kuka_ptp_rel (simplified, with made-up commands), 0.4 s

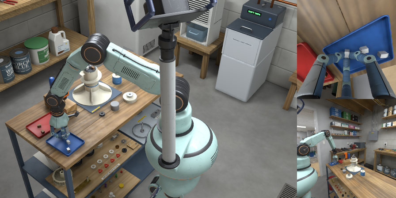R joints -13 52 92 -2 31 -94, 518 127 803, 0 0 -100, -34 94 0, 7, tips 0 -13 146, 10 8 145, -7 4 144. Torso joints 311. Base. Camera -331 1098 2045, 29 -72 -63, -92 -40 3

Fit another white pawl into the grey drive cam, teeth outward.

PTP_REL {A1 0.06, A2 -2.92, A3 1.14, A4 0.13, A5 1.76, A6 -0.20}
GRIP(0.0)
SET_thumb({thumb_x 0.0, thumb_y -1.7, thumb_z 0.2})
SET_index({index_x 3.7, index_y 0.5, index_z 2.2})
SET_middle({middle_x -2.3, middle_y 1.3, middle_z 1.5})
